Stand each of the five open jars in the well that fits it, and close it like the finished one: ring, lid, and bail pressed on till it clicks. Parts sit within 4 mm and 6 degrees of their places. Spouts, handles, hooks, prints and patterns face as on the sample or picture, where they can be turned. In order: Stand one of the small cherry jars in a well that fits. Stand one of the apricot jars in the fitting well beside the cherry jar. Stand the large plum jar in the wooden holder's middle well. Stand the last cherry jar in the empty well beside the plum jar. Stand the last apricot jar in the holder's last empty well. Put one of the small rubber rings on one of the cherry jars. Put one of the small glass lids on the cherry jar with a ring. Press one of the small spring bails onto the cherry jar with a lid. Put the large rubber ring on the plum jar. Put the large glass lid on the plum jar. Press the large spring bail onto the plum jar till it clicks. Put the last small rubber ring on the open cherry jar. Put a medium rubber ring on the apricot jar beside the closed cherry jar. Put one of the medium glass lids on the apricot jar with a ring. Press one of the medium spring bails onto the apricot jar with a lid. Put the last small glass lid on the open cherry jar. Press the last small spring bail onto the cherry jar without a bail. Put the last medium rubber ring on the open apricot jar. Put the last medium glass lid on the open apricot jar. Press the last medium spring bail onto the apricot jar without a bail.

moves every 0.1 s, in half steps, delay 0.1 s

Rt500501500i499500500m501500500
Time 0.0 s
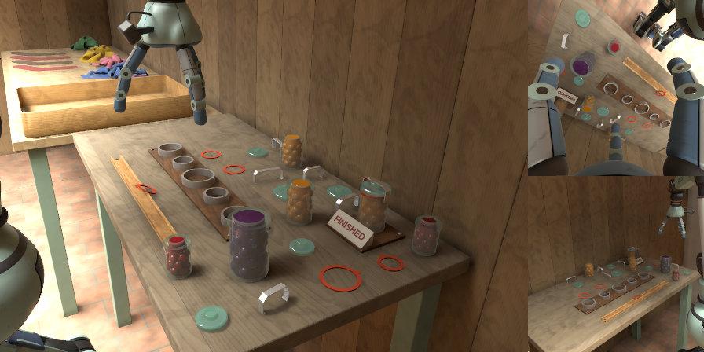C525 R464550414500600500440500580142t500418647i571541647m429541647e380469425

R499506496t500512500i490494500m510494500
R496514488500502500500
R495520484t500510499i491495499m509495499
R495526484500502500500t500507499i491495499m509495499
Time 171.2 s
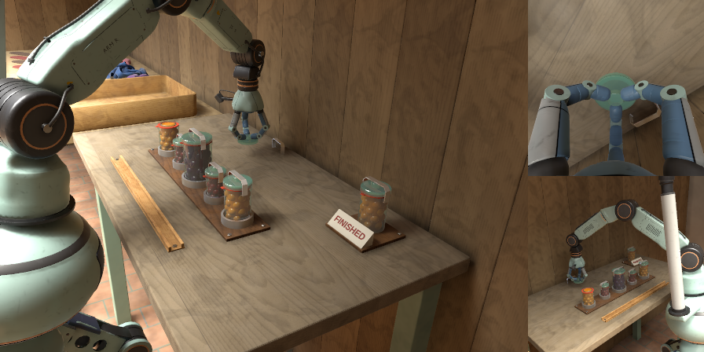C525 R487614553500600501575500566017t500483632i514508632m485508632e445508489

R408460491
R410460493
R408458491
R408460491
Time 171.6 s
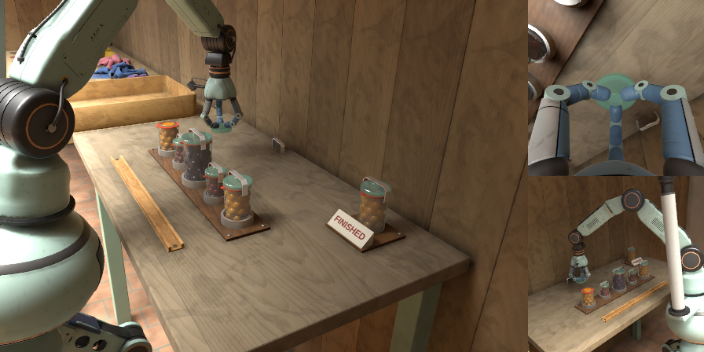C525 R467605552500600501575499566017t500483632i514508632m485508632e434496484

R408462491
R410462493
R410464493
R411474492
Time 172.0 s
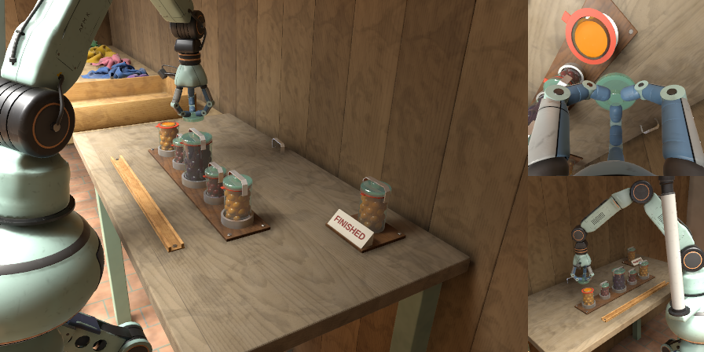C525 R445595550500600501575499566017t500483632i514508632m485508632e423486477

R424488492
R455508497
R486526501
R498522501
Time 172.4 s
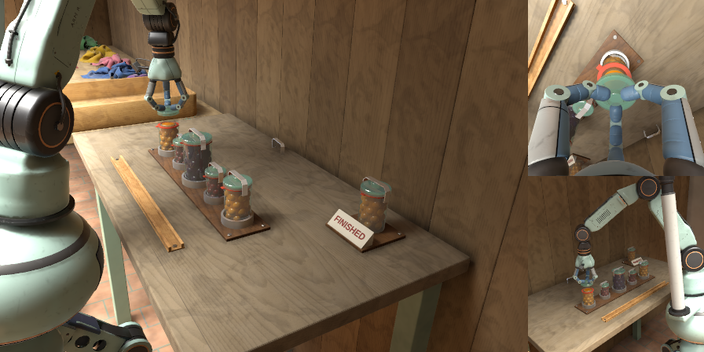C525 R431593548500600500575499566017t500483632i514508632m485508632e419484476

hold
hold
hold
hold
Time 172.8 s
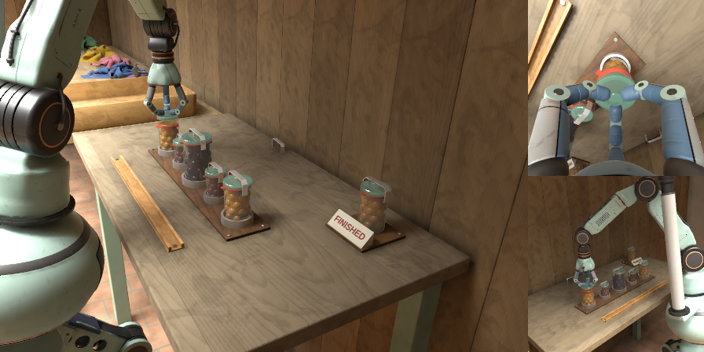C525 R431596548500600500575500566017t500483632i514508632m485508632e419485477

R502508499
R502516499
R502518499
R500514500
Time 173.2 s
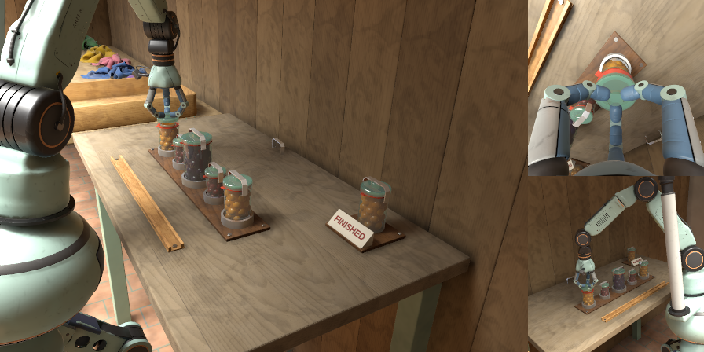C525 R431598548500600500575500566017t500483632i514508632m485508632e420485478

R499512498
R500510500
R500508500
R500506500t500504498i494496497m506496497
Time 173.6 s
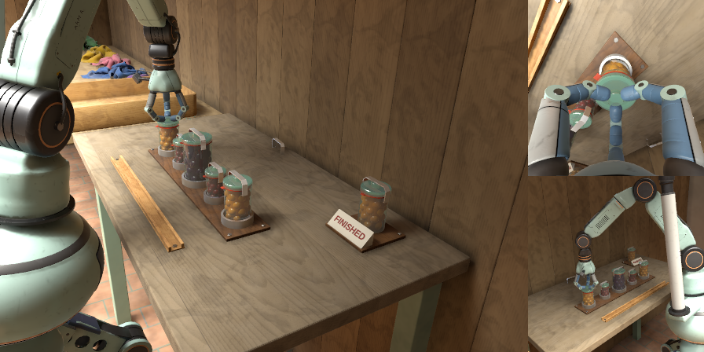C525 R431601548500600500575500566017t500483632i514508632m485508632e420486479

R500504500t500501499i498499499m502499499
R500502500t500499500i501501500m499500500
Rt500497500i503502500m497502500
Rt500495500i504503500m496503500
Rt500494500i506504500m495503500
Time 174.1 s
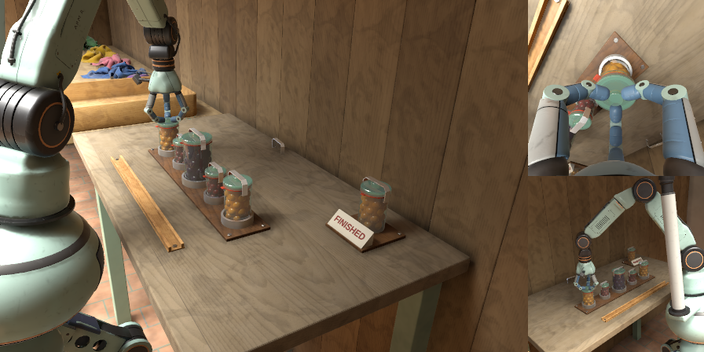C525 R431601548500600500575500566021t500481632i516509632m484509632e420486479

Rt500494501i506504501m495503501
R500500500i505503501m495503501
R500490500t500497501i504502501
R503478500500502500500t500498501
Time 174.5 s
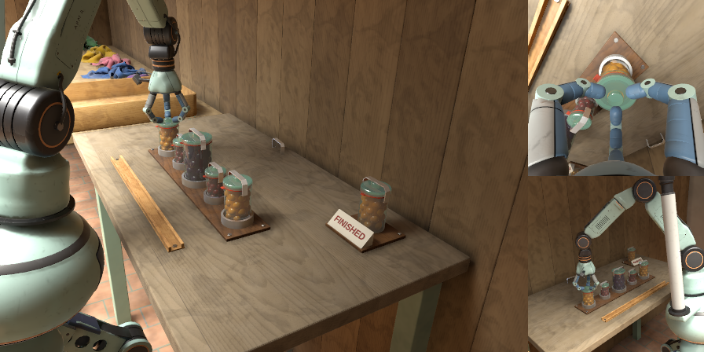C525 R431601548500600500575500566032t500476632i521512632m479512632e420486479

R522472503500504500500t500501501i500500501m501499501
R545474506502504499500t500502500i498499500m502499500
R572486513502506499500
R593500517500510497500
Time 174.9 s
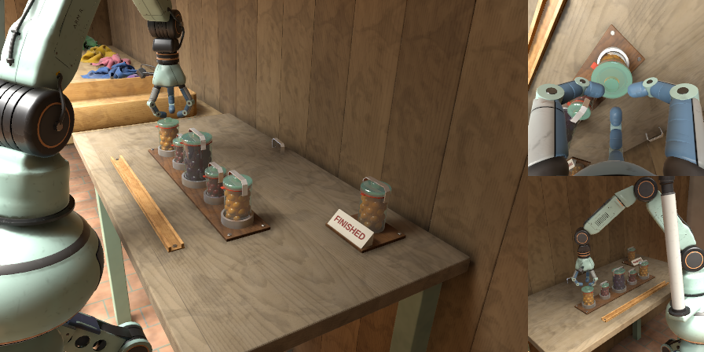C525 R436596549500600501577499564034t500475633i522513633m478512633e421485477

R599512518500512497500t500501500
R600516517502512496500
R603518517502512496500
R600520517502512496500
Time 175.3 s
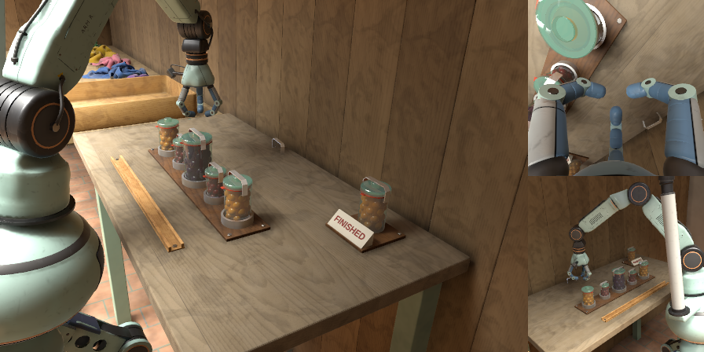C525 R457598553502600501582498558032t500476633i521512633m479512632e429491481

R600522517502512496500
R599522518502512496500
R602522519502512496500
R600522517503512498500
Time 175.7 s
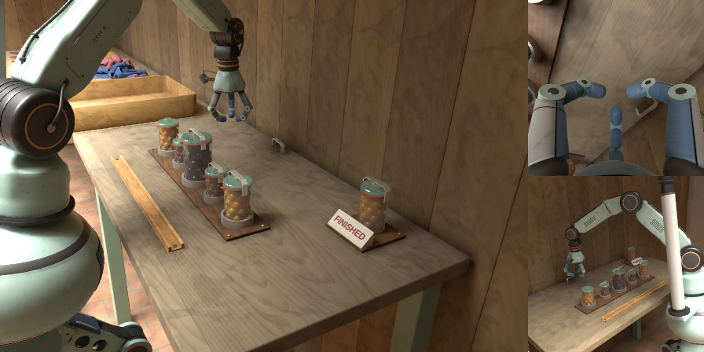C525 R479602556503600502587496550032t500477633i521512633m479512632e439501487

R600526517503512498500
R598528517504512495500
R593534517504510495500
R581538514502508496500
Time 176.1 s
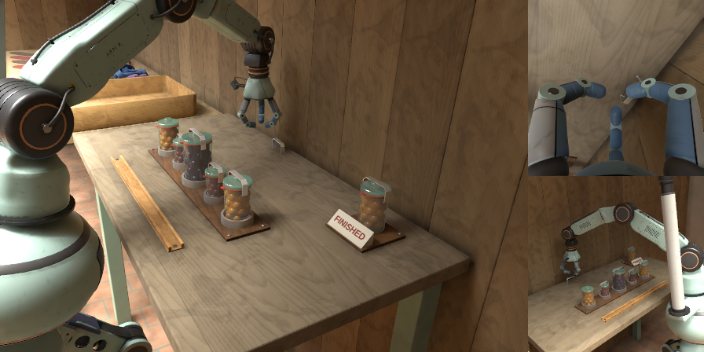C525 R503609560506600503591494541032t500477633i521512633m479512632e452520493

R554538509
R526534505502502499500
R507520502502502499500
hold
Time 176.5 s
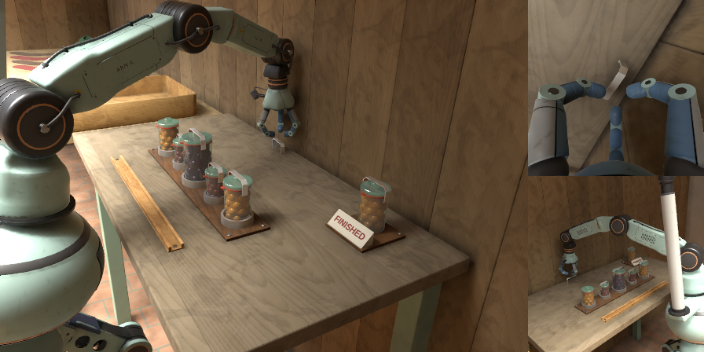C525 R513616562506600504592493538032t500477633i521512633m479512632e456531495

hold
R500500500
R500502500
R500506500
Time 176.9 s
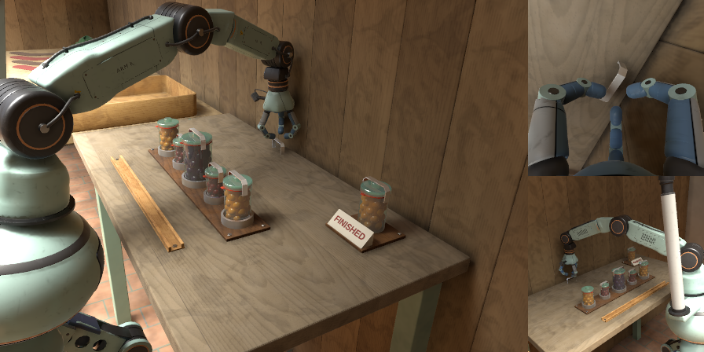C525 R513617562507600504592492538032t500477633i521512633m479512632e456531495

R498512501
R500514500
R500512500
R500508500
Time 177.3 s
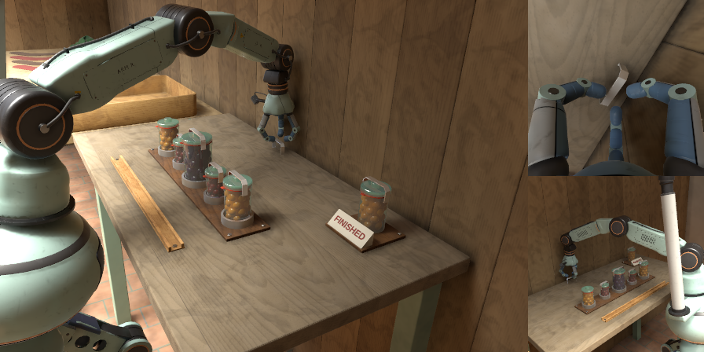C525 R513619562507600504592492538032t500477633i521512633m479512632e456532495

R500506500t500504500i496498500m504498500
R500504500
Rt500504500i496498500m504498500
R500502500t500504500i496497500m504497500
